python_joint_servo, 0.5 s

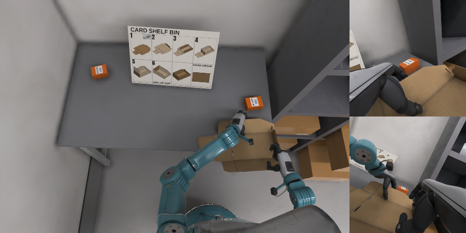R joints -11 11 -12 138 4 -52 25, 421 -140 94, 42 34 -84, 90 -6 43, 28, tips 17 17 107, 16 76 107, 6 44 74. L joints 45 7 -54 78 14 -50 61, 576 -53 26, 10 -45 -89, -99 4 -13, 68, tips 16 -5 124, 21 -88 125, 4 -88 125. Torso joints 315. Base. Camera 141 238 1167, 37 4 -93, 9 -100 -1
right.servo_j([-0.189, 0.194, -0.205, 2.407, 0.074, -0.916, 0.436])
right.gripper.move(0.028)
right.move_thumb(0.017, 0.017, 0.107)
right.move_index(0.016, 0.076, 0.107)
right.move_middle(0.006, 0.044, 0.074)
left.servo_j([0.792, 0.127, -0.944, 1.369, 0.243, -0.875, 1.072])
left.gripper.move(0.068)
left.move_thumb(0.016, -0.005, 0.124)
left.move_index(0.021, -0.088, 0.125)
left.move_middle(0.004, -0.088, 0.125)
torso.move(0.315)
base.move(0.000, 0.000, 0.000)

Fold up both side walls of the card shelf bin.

right.servo_j([-0.209, 0.183, -0.205, 2.412, 0.044, -0.885, 0.447])
right.gripper.move(0.029)
right.move_thumb(0.017, 0.016, 0.108)
right.move_index(0.016, 0.079, 0.108)
left.servo_j([0.796, 0.115, -0.946, 1.359, 0.237, -0.879, 1.075])
left.move_index(0.021, -0.087, 0.125)
